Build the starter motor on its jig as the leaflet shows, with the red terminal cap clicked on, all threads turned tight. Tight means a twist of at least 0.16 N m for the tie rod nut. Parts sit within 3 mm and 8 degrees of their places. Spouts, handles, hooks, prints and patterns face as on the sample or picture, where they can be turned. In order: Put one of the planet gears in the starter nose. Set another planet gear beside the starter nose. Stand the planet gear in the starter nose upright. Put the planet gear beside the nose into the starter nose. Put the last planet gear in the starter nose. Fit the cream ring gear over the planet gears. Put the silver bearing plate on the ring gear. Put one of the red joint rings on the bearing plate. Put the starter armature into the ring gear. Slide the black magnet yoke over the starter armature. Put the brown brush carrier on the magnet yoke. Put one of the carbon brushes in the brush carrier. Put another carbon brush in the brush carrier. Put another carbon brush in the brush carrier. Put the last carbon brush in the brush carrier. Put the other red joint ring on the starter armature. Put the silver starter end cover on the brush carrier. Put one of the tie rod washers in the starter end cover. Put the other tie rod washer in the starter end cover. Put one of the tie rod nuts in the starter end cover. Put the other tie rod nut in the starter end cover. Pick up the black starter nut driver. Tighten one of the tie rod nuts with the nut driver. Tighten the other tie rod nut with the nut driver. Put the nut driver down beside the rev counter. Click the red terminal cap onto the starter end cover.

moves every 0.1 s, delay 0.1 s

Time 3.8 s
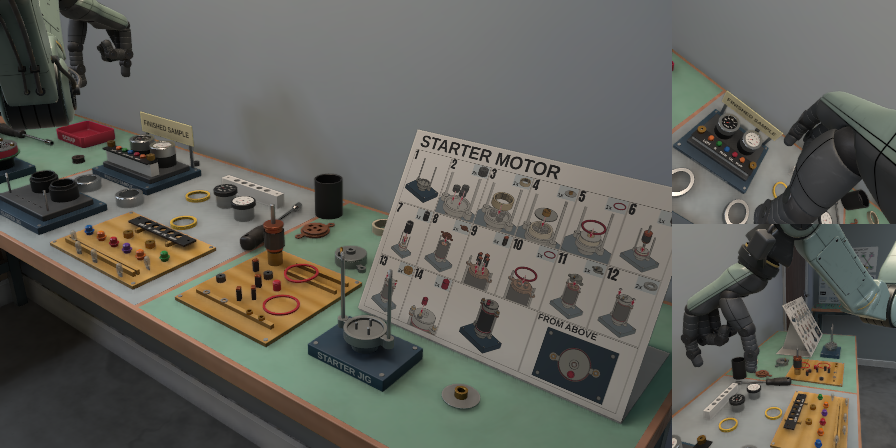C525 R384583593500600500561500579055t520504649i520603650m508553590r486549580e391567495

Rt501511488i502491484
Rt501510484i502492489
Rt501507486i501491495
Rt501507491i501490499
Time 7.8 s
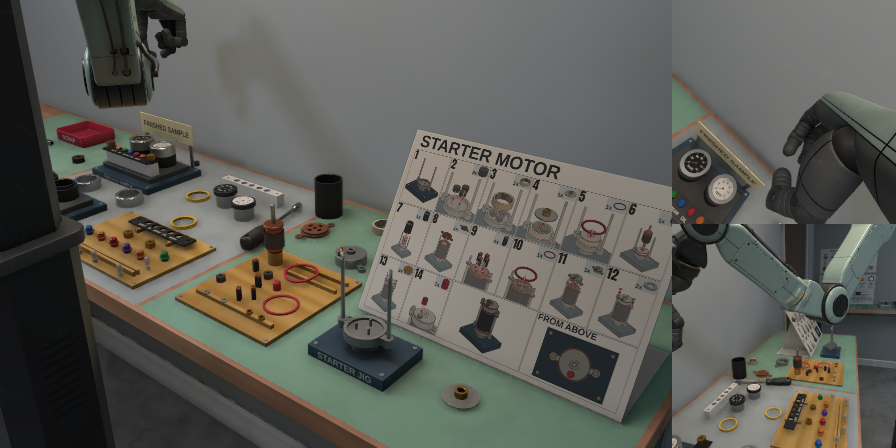C525 R405583623500600498545502589009t522537629i524576630m508552589r486549580e413567522

R505501510498482500500
R505501509499482500500
R505501509499482500500
R505500510498482500500
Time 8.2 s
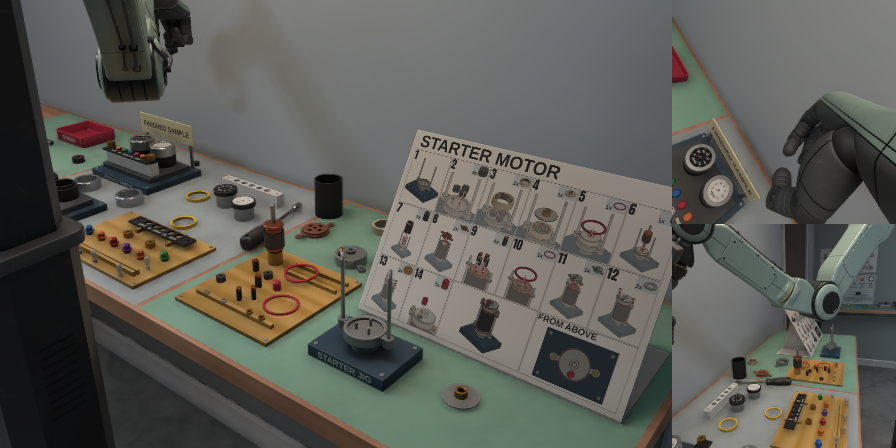C525 R407584627502600495519505598009t522537629i524576630m508552589r486549580e418566525

R505500511498483500500
R505501511499483500500
R505502510499482499500
R505501509499482499500
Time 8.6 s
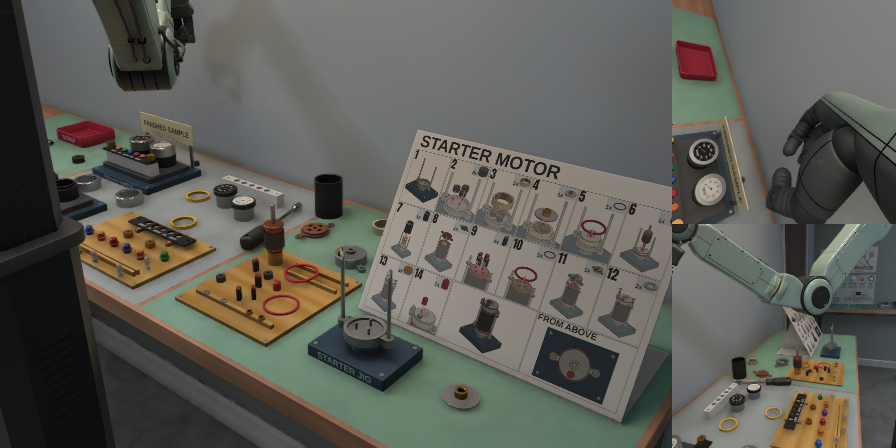C525 R410584632505600493488508599009t522537629i524576630m508552589r486549580e423562530

R505501509499483499500
R505501510499483499500
R505502510499483499500
R504502510499482499500
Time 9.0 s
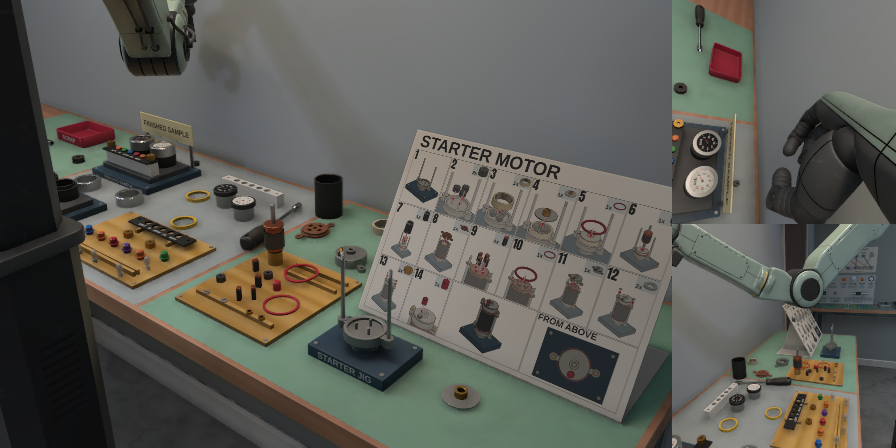C525 R412585636509599492465510593009t522537629i524576630m508552589r486549580e426558534

R505502509499482499500
R505502509499483499500
R504502509499484499500
R504501508500485499500
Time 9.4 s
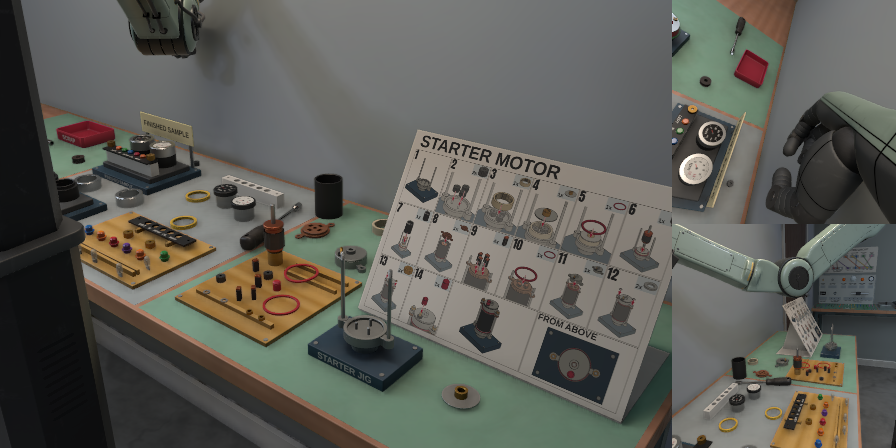C525 R414586641513599493440513579009t522537629i524576630m508552589r486549580e430548541

R503501506500488499500
R502501504500493499500
R501500502500497500500
hold
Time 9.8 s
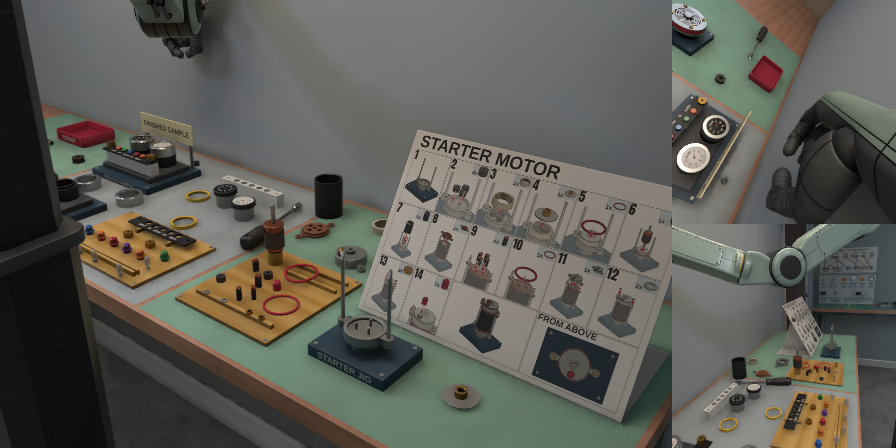C525 R415586643515599495430514570009t522537629i524576630m508552589r486549580e431544544

hold
hold
R500504499e500505499
R500511499e500512500
R500518500e500518500
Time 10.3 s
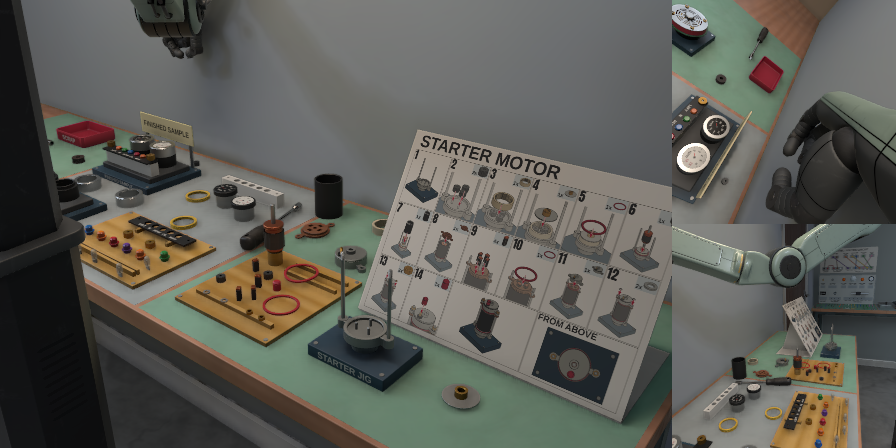C525 R415588643515599495430514570009t522537629i524576630m508552589r486549580e431546544

R500524500e500521500
R500525500e500522499
R500523500e500522499
R500521500e500521500
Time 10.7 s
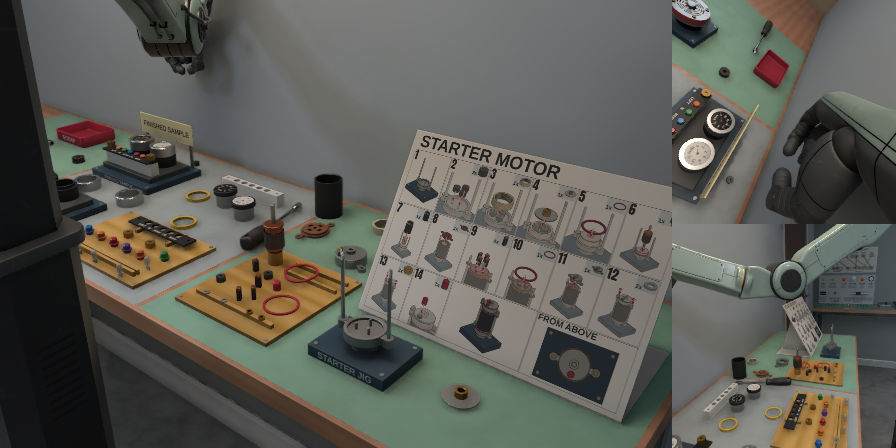C525 R415598643515599495430514570009t522537629i524576630m508552589r486549580e431556544

R500520500e500521500
R500520500e500521500
R500520500e500521500
R500520500e500521500
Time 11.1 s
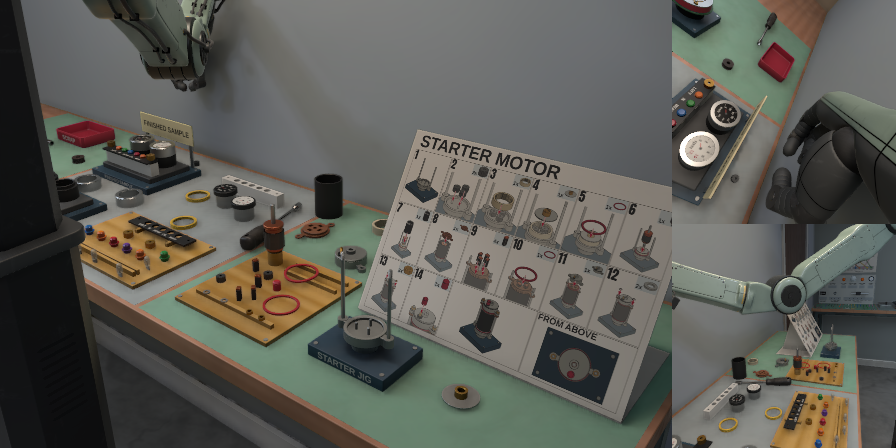C525 R415606643515599495430514570009t522537629i524576630m508552589r486549580e431563544

R500518500e500521500
R500513500e500518501
hold
hold
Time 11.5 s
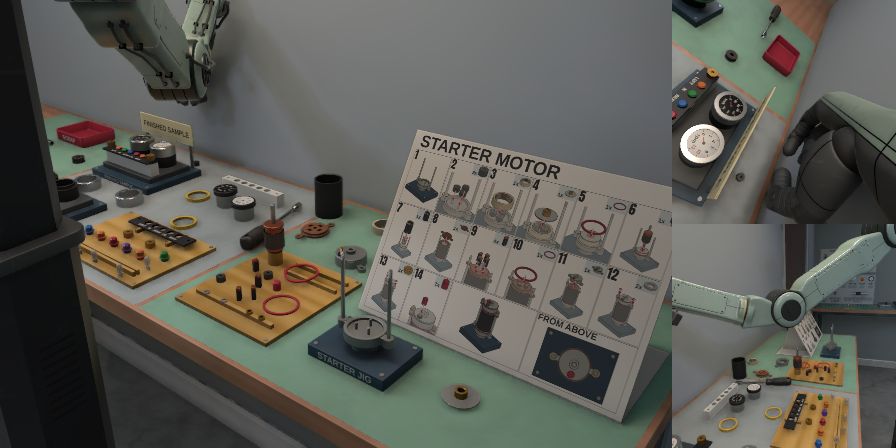C525 R415614643515599495430514570009t522537629i524576630m508552589r486549580e431572544

hold
hold
hold
R501507499
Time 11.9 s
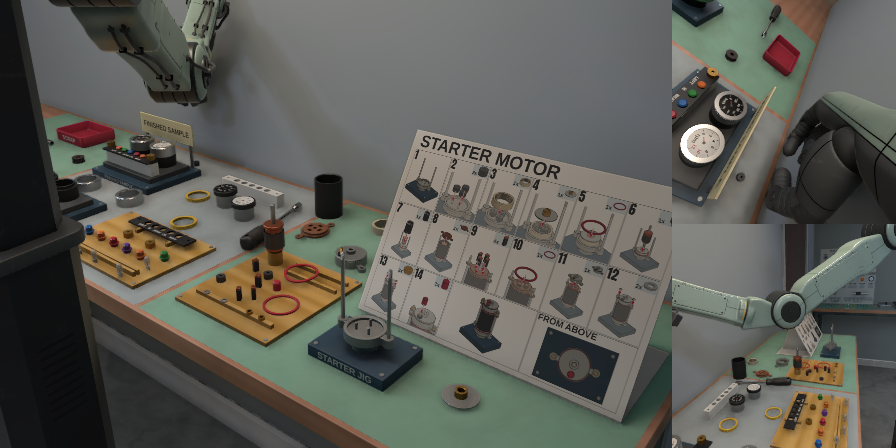C525 R415614643515599495430514570009t522537629i524576630m508552589r486549580e431572544

R500514499
R500521499
R500526499
R500530498
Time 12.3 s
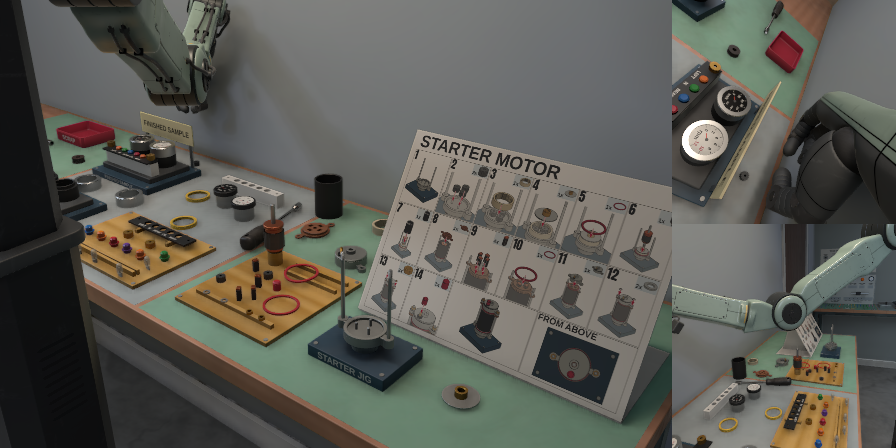C525 R415621642515599495430514570009t522537629i524576630m508552589r486549580e431574543

R500528499
R500521499
R500514499
R500507499
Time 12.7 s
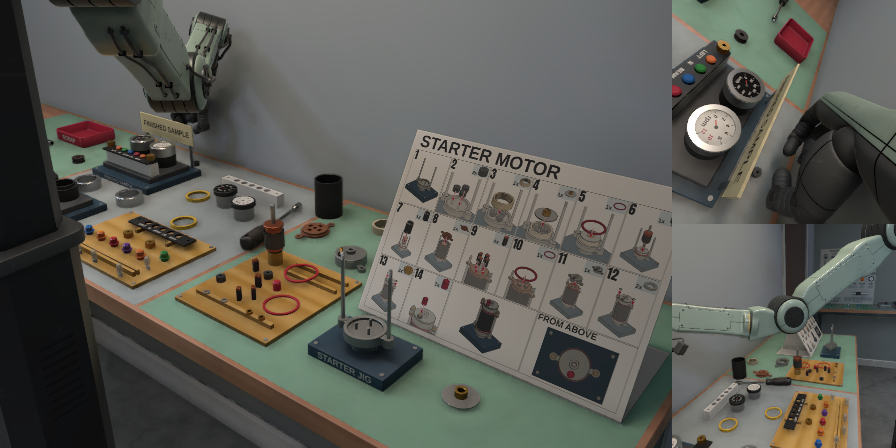C525 R415631642515599494430514570009t522537629i524576630m508552589r486549580e431576542

hold
hold
hold
R500507500
